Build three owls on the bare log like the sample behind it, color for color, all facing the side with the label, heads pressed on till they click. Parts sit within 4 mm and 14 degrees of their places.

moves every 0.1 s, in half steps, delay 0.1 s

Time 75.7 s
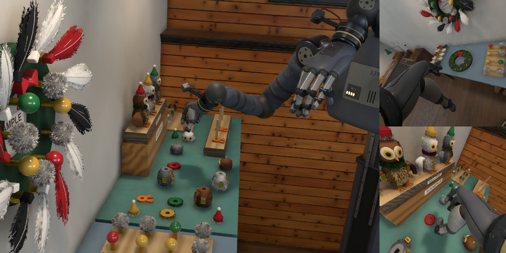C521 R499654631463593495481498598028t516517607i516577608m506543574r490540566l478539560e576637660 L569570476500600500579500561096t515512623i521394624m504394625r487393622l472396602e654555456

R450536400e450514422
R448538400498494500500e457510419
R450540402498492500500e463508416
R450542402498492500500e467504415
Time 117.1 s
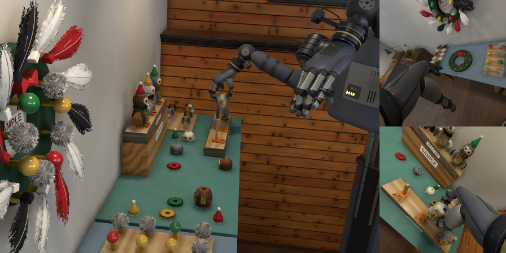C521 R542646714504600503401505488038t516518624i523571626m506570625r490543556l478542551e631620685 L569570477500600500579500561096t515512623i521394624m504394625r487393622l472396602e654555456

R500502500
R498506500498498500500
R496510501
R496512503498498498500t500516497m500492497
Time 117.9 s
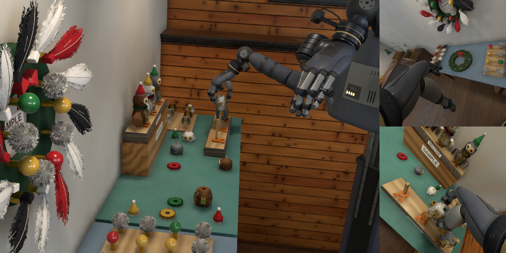C521 R542649715505600501401505486038t515518624i523571626m506570625r490543556l478542551e630621685 L569570476500600500579500561096t515512623i521394624m504394625r487393622l472396602e654555456

R500508500
R500510500
R500512500t500519497i500491498m500491497
R500514502t500522496i499490498
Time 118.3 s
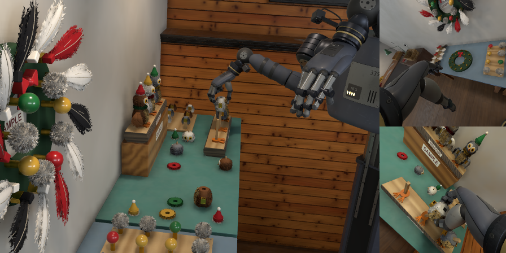C521 R542651714505600502401505487039t515516624i524571626m506570625r490543556l478542551e630622684 L569570476500600500579500561096t515512623i521394624m504394625r487393622l472396602e654555456

R500508502t500517497i499492498m500492497
R500502500t501518497
hold
hold
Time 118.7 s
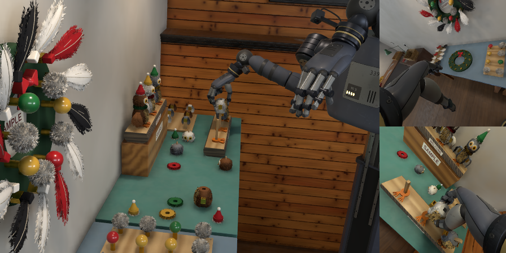C521 R542652715505600501401505487041t514515625i524572626m506572625r490543556l478542551e630622684 L569570476500600500579500561096t515512623i521394624m504394625r487393622l472396602e654555456

R500500500
R500506500
R500518500
R500530500
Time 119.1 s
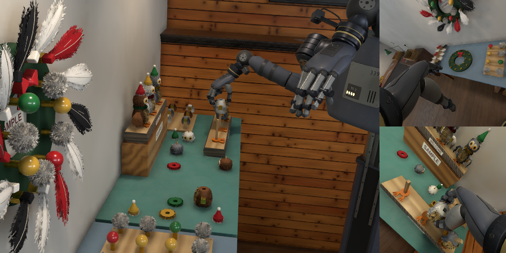C521 R542653715505600501401505487044t514514625i524573626m506573625r490543556l478542551e630622684 L569570476500600500579500561096t515512623i521394624m504394625r487393622l472396602e654555456

R500536500
R500536500t502523497
R500538500t502525495i498489497m501488496
R500540500t502528495i498488497
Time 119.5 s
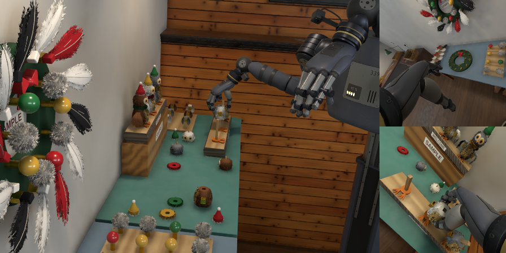C521 R542660714505600501401505487045t515512625i524573626m506573625r490543556l478542551e630625682 L569570476500600500579500561096t515512623i521394624m504394625r487393622l472396602e654555456

R500540500t502529494i498487497m500487496
R500538500
R500534500
R500526500
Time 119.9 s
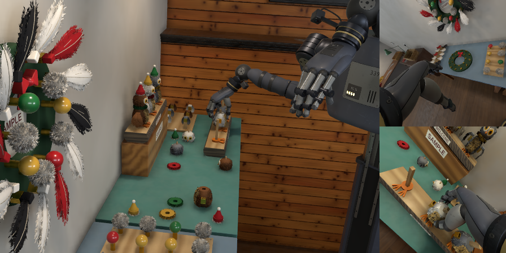C521 R542669715505600501401505487045t515513625i524572625m506573625r490543556l478542551e630627680 L569570476500600500579500561096t515512623i521394624m504394625r487393622l472396602e654555456

R500514500
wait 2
R500500500500500500500t501516498i499493499m500493498
R500498500t500501500i500499500m500499500
Rt500499500i500501500m500501500
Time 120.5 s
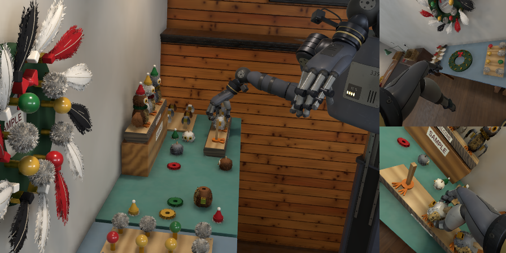C521 R542671714504600501401505487045t515512625i524573625m505573625r490543556l478542551e630628679 L569570476500600500579500561096t515512623i521394624m504394625r487393622l472396602e654555456

R500498500t500498500i500503500m500503500
Rt500497500i500504500m500504500
Rt500495500i500509500m500509500r500499502l500499501
Rt500498500i499507500m501507500r500498504l500499504
